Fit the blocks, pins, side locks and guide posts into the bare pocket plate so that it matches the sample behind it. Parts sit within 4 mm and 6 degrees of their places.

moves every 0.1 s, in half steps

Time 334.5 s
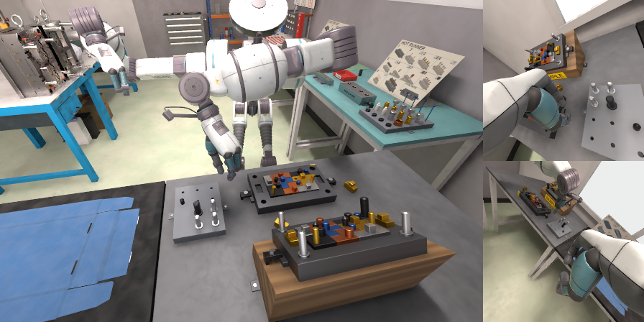C540 R388583450500600500556500417010t524537633i526580636m509554593e346593557 L484612371503600497428504569009t521463653i523421655m508446593e569543431

L398514473499508503500e409538493
L403522474498508501500e415572486
L411536475500506500500e422586488
L423542477498506501500e426574493
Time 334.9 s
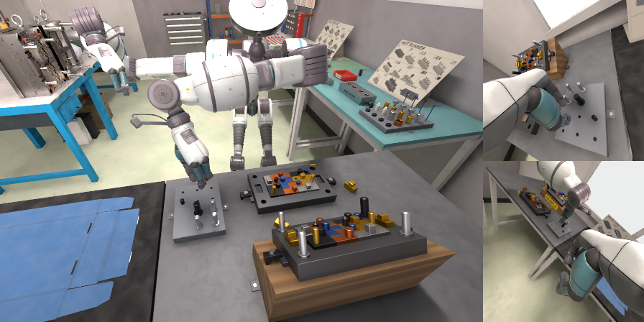C540 R388583450500600500556500417010t524537633i526580636m509554593e346593557 L463616366502600498431503572009t521463653i523421655m508446593e550555429

L435542482498506501500e439564499
L452534489e454552501
L472526492499502503500e475534500
L485516494e487516500
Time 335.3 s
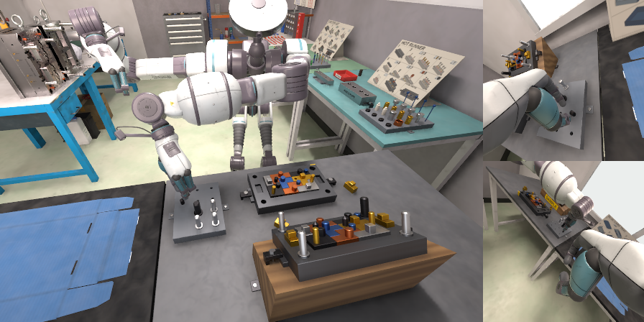C540 R388583450500600500556500417010t524537633i526580636m509554593e346593557 L452623364502600498433503574009t521463653i523421655m508446593e539566429

L494504496e496500501
hold
L500500500
hold
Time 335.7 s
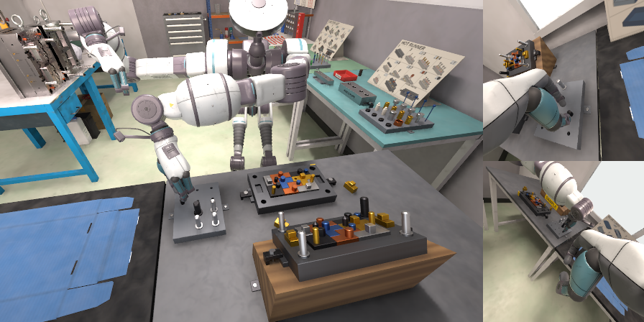C540 R388583450500600500556500417010t524537633i526580636m509554593e346593557 L451624363501600497433503574009t521463653i523421655m508446593e539566430

hold
hold
L500512500
L500524500
L500528500
